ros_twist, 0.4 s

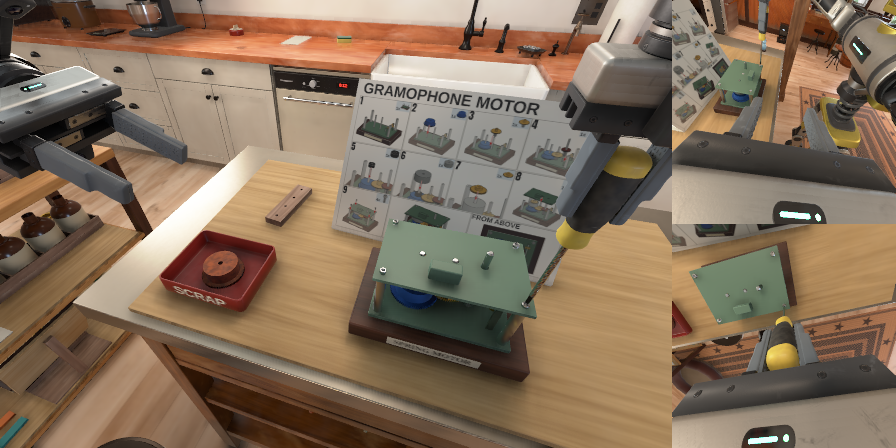R 404 -123 291, 2 0 -100, 2 -100 0, 29. L 303 266 314, -1 -94 -35, -100 1 0, 59. Base. Head 18 41. Camera 120 26 461, 72 24 -66, 31 -95 0

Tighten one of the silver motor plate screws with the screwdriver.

right_twist: {linear: {x: 0.000, y: -0.002, z: -0.006}, angular: {x: -0.01, y: 0.01, z: 0.02}}
right_gripper: {position: 0.019}
left_twist: {linear: {x: 0.000, y: 0.000, z: 0.000}, angular: {x: 0.00, y: 0.00, z: 0.00}}
left_gripper: {position: 0.059}
cmd_vel: {linear: {x: 0.000, y: 0.000}, angular: {z: 0.000}}
head: {pan: 0.00, tilt: 0.00}
